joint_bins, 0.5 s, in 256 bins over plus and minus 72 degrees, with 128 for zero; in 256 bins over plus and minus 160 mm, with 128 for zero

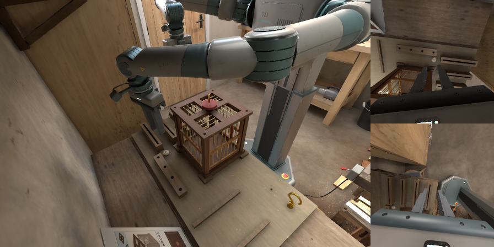R joints 108 51 -103 129 -81 83 -18, 470 -234 246, 0 0 -100, -100 -7 0, 32. L joints 93 9 -98 62 99 -88 -109, 718 32 191, -7 1 -100, 33 -94 -3, 35. Torso joints 792. Base. Camera 826 526 623, -31 -69 -65, -87 48 -9

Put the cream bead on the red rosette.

128 128 128 128 128 128 128 65 117 128 124 133 116 141 117 70 128 128 128 128
